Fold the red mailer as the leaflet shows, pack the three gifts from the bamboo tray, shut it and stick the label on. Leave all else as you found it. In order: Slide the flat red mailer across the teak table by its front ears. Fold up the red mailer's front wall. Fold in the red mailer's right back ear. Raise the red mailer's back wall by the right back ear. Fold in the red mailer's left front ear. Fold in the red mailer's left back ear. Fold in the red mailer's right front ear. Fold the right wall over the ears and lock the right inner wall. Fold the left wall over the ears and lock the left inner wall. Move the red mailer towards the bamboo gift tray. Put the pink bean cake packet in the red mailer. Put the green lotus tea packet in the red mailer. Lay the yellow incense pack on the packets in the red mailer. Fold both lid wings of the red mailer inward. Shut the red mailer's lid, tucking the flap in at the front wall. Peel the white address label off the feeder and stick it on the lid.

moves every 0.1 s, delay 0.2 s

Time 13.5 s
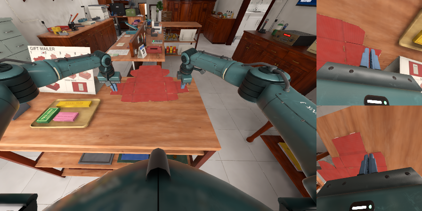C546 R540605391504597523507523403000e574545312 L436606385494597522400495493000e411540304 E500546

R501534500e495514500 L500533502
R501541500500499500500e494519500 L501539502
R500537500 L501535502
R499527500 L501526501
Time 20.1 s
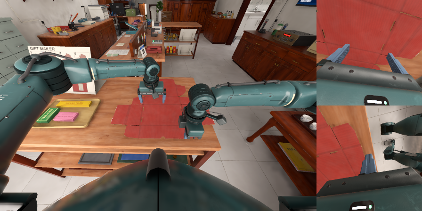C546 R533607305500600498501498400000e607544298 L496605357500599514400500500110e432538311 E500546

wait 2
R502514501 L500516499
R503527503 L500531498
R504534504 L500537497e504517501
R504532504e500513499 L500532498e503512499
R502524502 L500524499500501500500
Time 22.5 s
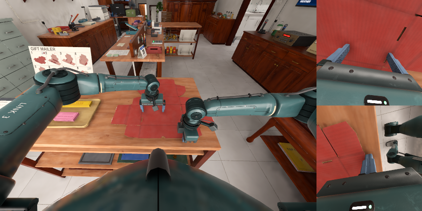C546 R534622310500600500501500400000e607551299 L496623357500599514400500500110e434547312 E500546

R499484510518500500500
R499483513519500500500
R499482516520500501500
R499482519520500501500
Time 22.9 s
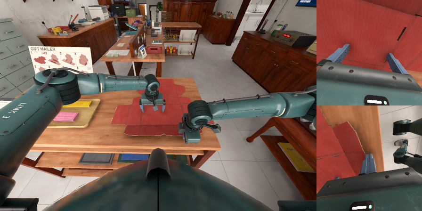C546 R534616313500597524501524403000e608549298 L496623357500599514400500499110e434547312 E500546

R499484521515500500500 L499514498
R500486525508500501500e500490500
R500489530497499504500
R501493532488499507500
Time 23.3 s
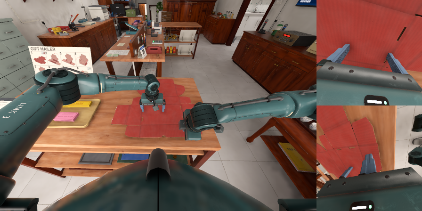C546 R534610322498591541501541409000e609546298 L497623357500599515400500500110e434547312 E500546

R500498534485502508500
R500506533486506508500
R499514529487511507500
R500518523488514506500
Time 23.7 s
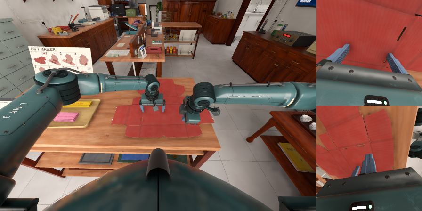C546 R534609334491597524495524403000e610545297 L496623357500599515400500500110e434547312 E500546

R500518516490515505500
R501516510492515505500
R501510505495510503500
R500503501498505501500
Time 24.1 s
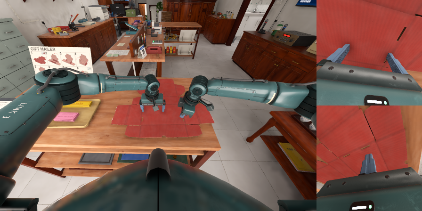C546 R534616340487598511473507404000e606549299 L496623357500599515400500500110e434547312 E500546

R499493495499507501500
R499486489499512501500
R500482485498516502500e508489495
R500482482497516502500
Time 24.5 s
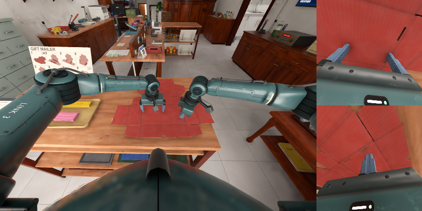C546 R533614338486598511462504408000e607549298 L496623357500599515400500500110e434547312 E500546

R500482482497516502500
R500480483497516501500
R500479484496516501500
R500479485496514502500
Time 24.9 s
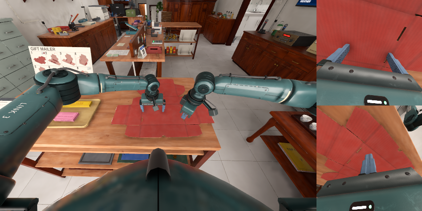C546 R534606331486598511441500419000e611544296 L496623357500599515400500500110e434547312 E500546

R500487491497509501500
hold
hold
hold
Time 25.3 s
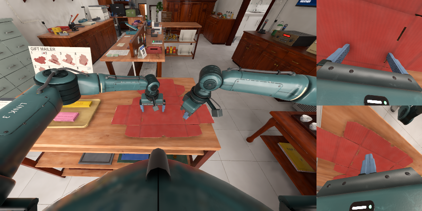C546 R534600326486599509430497428000e612542295 L496623357500599515400500500110e434547312 E500546

hold
hold
R500501502
R499501503
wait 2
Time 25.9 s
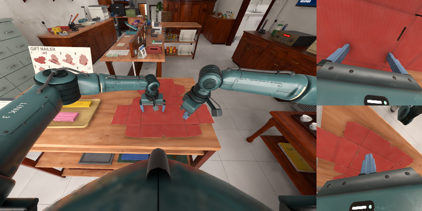C546 R534600326486599509431497428000e612542295 L496623357500599515400500500110e434547312 E500546

hold
R501504495499493499500
R501507490499486498500
R501509487499483497500
R500509487499483496500
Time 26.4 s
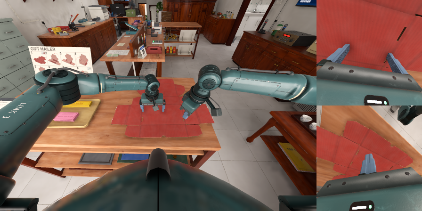C546 R534601324487599507438497422000e612543295 L496623357500599515400500500110e434547312 E500546

R500508487499483496500
R500508487498482496500
R501509487498483496500e499498502
R501509487499483497500
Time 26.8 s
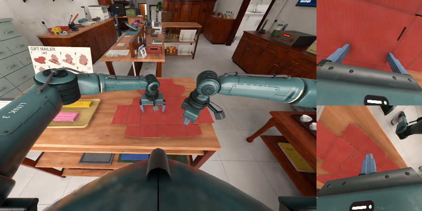C546 R534604318491600503459499409000e611544296 L496623357500599515400500500110e434547312 E500546

R501508488499483497500
R501509488499483496500
R501512488499482496500
R500516488498483497500
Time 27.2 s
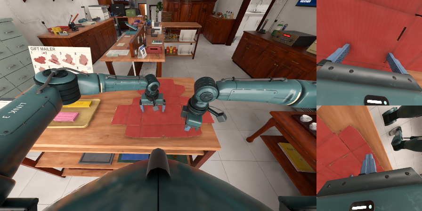C546 R534607313496600500483500401000e610544297 L496623357500599515400500500110e434547312 E500546

R500525492498487498500
R501532497499492498500
R501529500500496499500
R500520501
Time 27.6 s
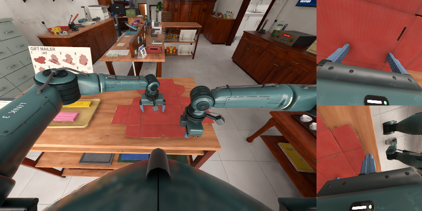C546 R535615309499600498501498400000e608548298 L496623357500599515400500500110e434547312 E500546

R500514502
R500513502
R500509502
hold
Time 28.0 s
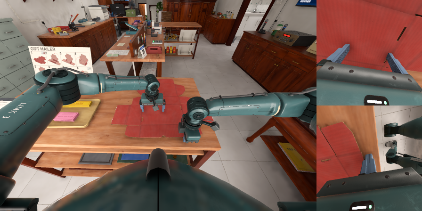C546 R535624309500600498503498400000e607552298 L496623357500599515400500500110e434547312 E500546

hold
R500502504 L499514499499500500500
R499501507e499496502 L500514500499499500500
R499501511
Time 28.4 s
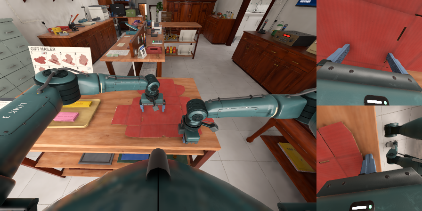C546 R535624309500600498503498400000e607552298 L496623357500599515400500500110e434547312 E500546

R499501511
hold
R500500506502501500500
R500499507508501500500
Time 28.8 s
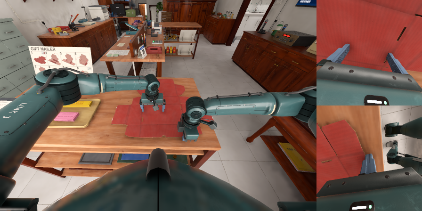C546 R534624311500600498503498400000e606551299 L497623357500599514400500499110e434548312 E500546

R499498508515500500500
R499495508518500501500
R499491510519500501500
R498486513519500501500
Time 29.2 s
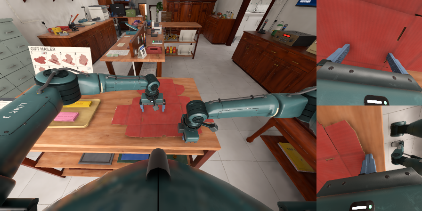C546 R535623313500599514503514401000e607551298 L496623357500599514400500499110e434547312 E500546

R498483515518500501500
R498480519515500501500
R497479524512500501500
R497479529506500502500
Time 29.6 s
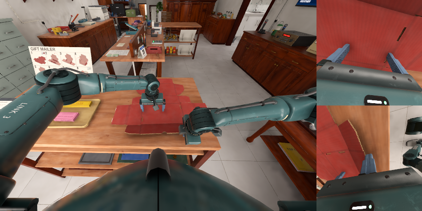C546 R535617316499593536503536407000e609549298 L496623358500599515400500498110e434547312 E500546

R497483532500500504500
R499488534493499505500e503486498
R500492534488500507500
R500498535487504507500
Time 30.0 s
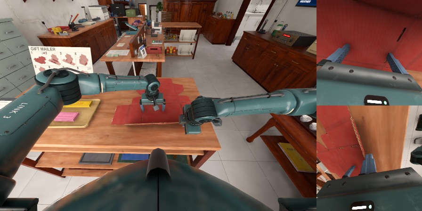C546 R534610326495593536503536407000e610544297 L497623358500599515400500498110e435547312 E500546

R500506534487508507500
R501515529488512506500
R501519523489514505500
R502520515490515504500
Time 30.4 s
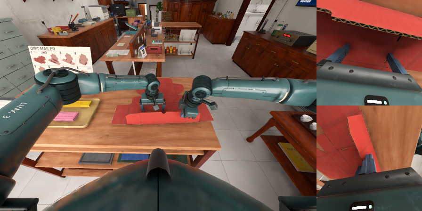C546 R533611340488598517488516402000e608545299 L497623358500599515400500498110e435547312 E500546

R502518509492515504500
R502513504495511502500
R502509501497506500500
R503501495498508500500
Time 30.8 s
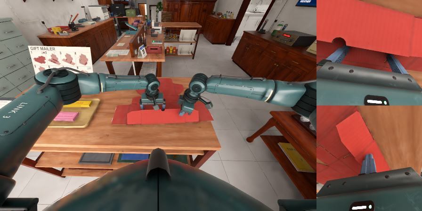C546 R533615343485598511473507404000e606548300 L497623358500599515400500498110e435547312 E500546

R503493489497513501500
R502487484497516501500
R501483482497517501500
R501481482497517501500e507489495
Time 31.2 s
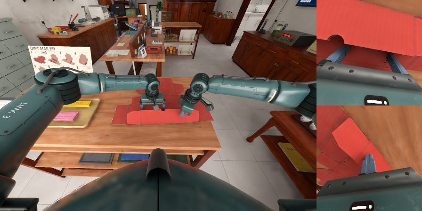C546 R533612338485598510458503409000e608547299 L496623358500599515400500498110e434547312 E500546

R500479483497516502500e507486495
R500477484496516502500e507487495
R500478485496515501500
R500486491497510501500
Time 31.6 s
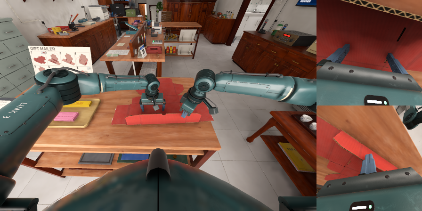C546 R534602330486599509436498423000e611542296 L496623358500599515400500498110e434547312 E500546

hold
hold
hold
R500501501
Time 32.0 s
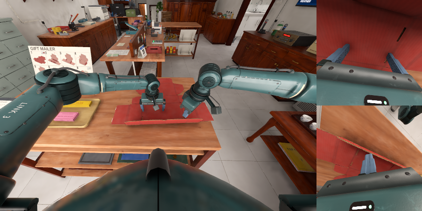C546 R534599328486599509431496427000e612541296 L496623358500599515400500498110e434547312 E500546

R506502511499503499540
R517503528497509498540
R525504541495514498540
R528504545495515498540
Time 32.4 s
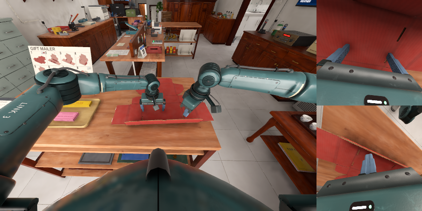C546 R538600335488599507426496433000e611541296 L497623358500599515400500498110e435547312 E500546

R528505545496515498540
R527505545496516497540
R527507545496516497540e484499512
R527509545497516497540
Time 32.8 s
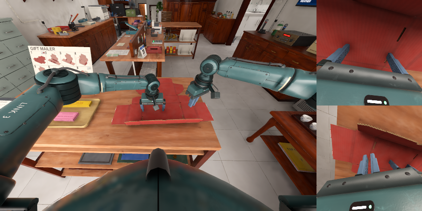C546 R549602354492600502412494452023e607542299 L496623358500599515400500498110e434547312 E500546

R527514543498516497535
R526521541499516496500
R525526541500516496500
R524529540500516496500
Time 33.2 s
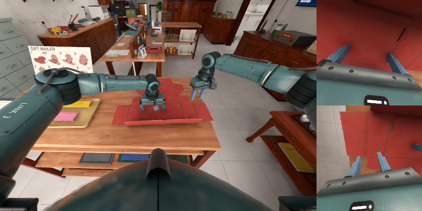C546 R558607369496600500404496471055e598545305 L496623358500599515400500498110e435547312 E500546

R521529535501515496500
R515528527501512497500
R509525518501507498500
R503521509
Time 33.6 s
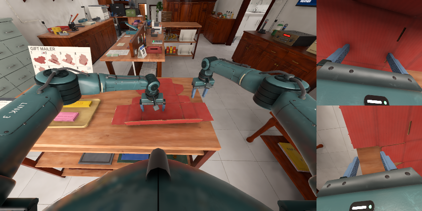C546 R567620383501600500400501493063e582551310 L497623358500599515400500498110e435547312 E500546

R500514504
R499508502
hold
hold
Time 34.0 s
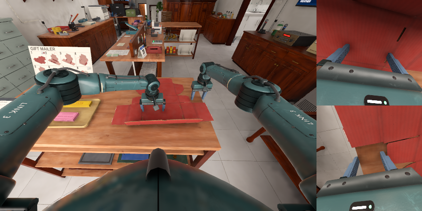C546 R567625385501600500400501493063e575555312 L497623358500599515400500498110e435547312 E500546

hold
R497503501
R494505500
R491507500
R489509499
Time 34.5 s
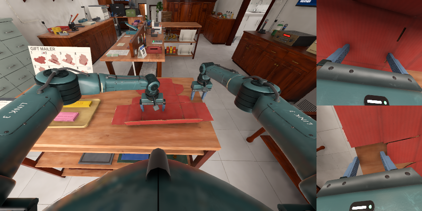C546 R567625385502600501400502494062e576555312 L496623358500599515400500498110e434547312 E500546

hold
R490509499499500501500
R490505500499500503500
R489501500499499507500
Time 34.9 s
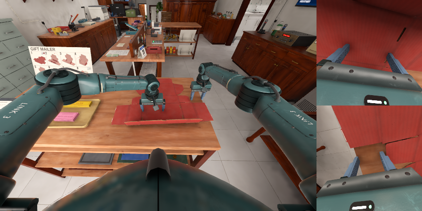C546 R566625385502600501400502494060e576555312 L496623358500599515400500498110e434548312 E500546

R491496500499499512500
R491493500499500517500
R488492500499500520500
R485492500499499521500
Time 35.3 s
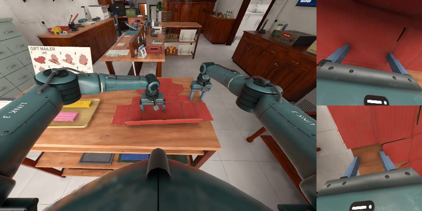C546 R564623384487599500401487494061e578555311 L496623358500599515400500498110e434547311 E500546

R480491500499499520500
R474490499499499518500
R467490499499499510500
R463492498499499501500e505495501
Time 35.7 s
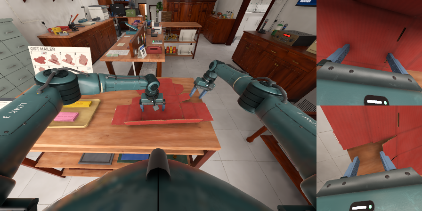C546 R561618384464593499407464495061e579555311 L496623358500599515400500498110e434547312 E500546

R466492500500500493500e501489503
R468496499500500489500e492491504
R466504499500500486500
R467511500500500484500
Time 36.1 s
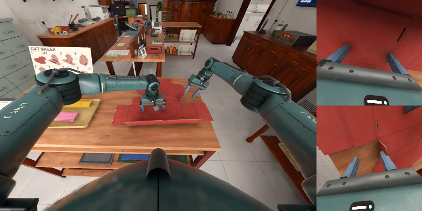C546 R547614383465594498406465494062e579553311 L497623358500599515400500498110e434547312 E500546

R472516500501500484500
R478518501501500485500
R485517501500500486500
R490515501500500489500
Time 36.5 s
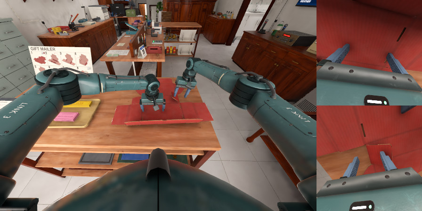C546 R534619382487599500401487494062e566553313 L497623358500599515400500498110e435547312 E500546

R495510501500500494500
R500503501
R504492501
R508479501
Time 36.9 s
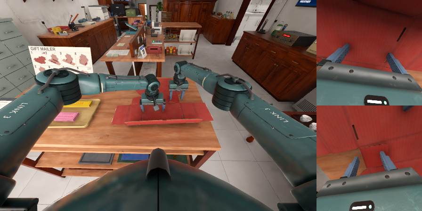C546 R531622382500600500400500494062e556554313 L496623358500599515400500498110e434548312 E500546

R515470502
R516471503501500500500
R504473505503500500500
R490477507505500500500
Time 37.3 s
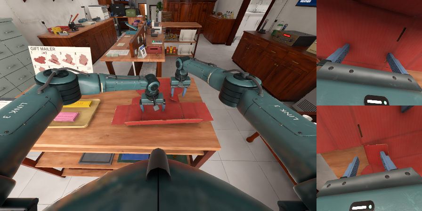C546 R536611383500600501400500494063e565548314 L496623358500599515400500498110e435547312 E500546

R488492508505500500500
R496509509504500500500e496501500
R502519508503500500500e498505500
R504519507503500500500
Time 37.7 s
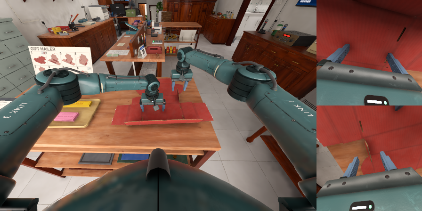C546 R533606385500600507400500494063e566546314 L497623358500599515400500498110e435547312 E500546

R507517505
R510513503
R508508502
hold
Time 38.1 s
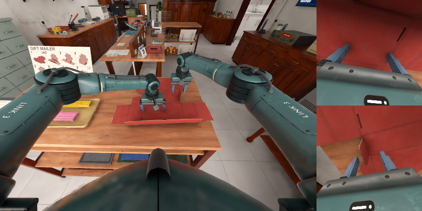C546 R535613387500599510400500494063e566548313 L497623358500599515400500498110e434547312 E500546

R500501501
hold
hold
R500501502500500500495
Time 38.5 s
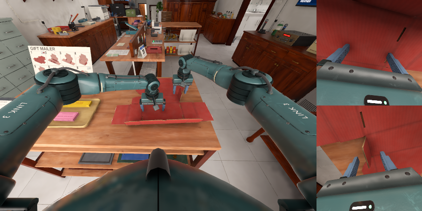C546 R536614387500599510400500494063e567548313 L497623358500599515400500498110e434547312 E500546

hold
R500501501500500500495
hold
R500502501500500500495
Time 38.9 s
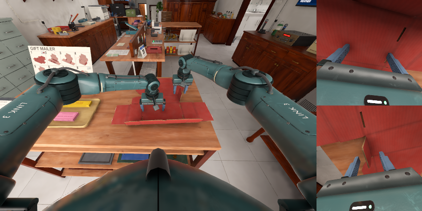C546 R536614387500599511400500494053e567548313 L497623358500599515400500498110e434547312 E500546

hold
R500502501500500500495
hold
R500501501499500500495
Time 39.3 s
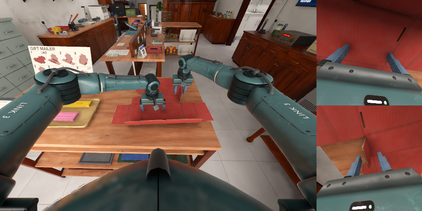C546 R536614387500599511400500494043e567548313 L496623358500599515400500498110e434547312 E500546

hold
R500501501500500501495
R501502501
R501502501500500500495
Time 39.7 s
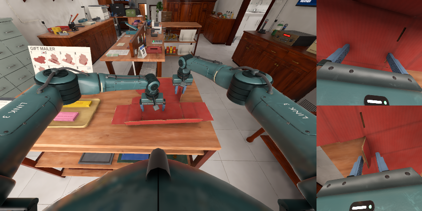C546 R536614387499599511400500494033e567548313 L497623358500599515400500498110e435547312 E500546

hold
R500501501500500500495
R500501502
R500501502500500500495
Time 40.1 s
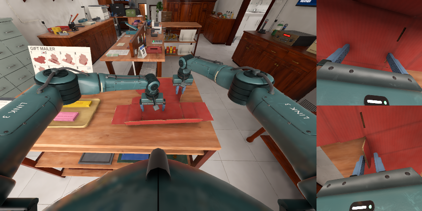C546 R536614387499599511400500494023e568548313 L497623358500599515400500498110e435547312 E500546

hold
R500502501499500500495
hold
R500501501500500500497
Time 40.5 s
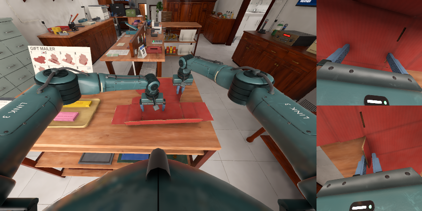C546 R536614387499599511400500494013e567548313 L496623358500599515400500498110e434547312 E500546

R500501501
R500501501500500500497
hold
R501501500500500500497
